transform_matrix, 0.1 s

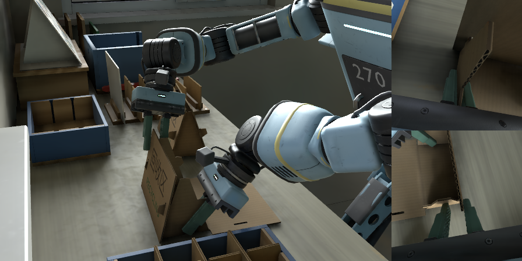R 562 -178 859, 27 47 -84, 96 -10 25, 23. L 561 18 778, 64 -10 -77, -12 -99 2, 3. Camera 816 655 1268, -36 -85 -40, -92 39 0
right matrix: -0.032 0.963 0.267 0.562 0.878 -0.101 0.468 -0.178 0.478 0.249 -0.842 0.859; gripper: 0.023
left matrix: 0.762 -0.120 0.636 0.561 -0.077 -0.993 -0.095 0.018 0.643 0.024 -0.766 0.778; gripper: 0.003

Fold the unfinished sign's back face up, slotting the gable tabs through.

right matrix: -0.054 0.950 0.306 0.562 0.878 -0.101 0.468 -0.179 0.475 0.294 -0.829 0.856; gripper: 0.011
left matrix: 0.768 -0.112 0.630 0.561 -0.072 -0.993 -0.090 0.019 0.636 0.023 -0.771 0.764; gripper: 0.000
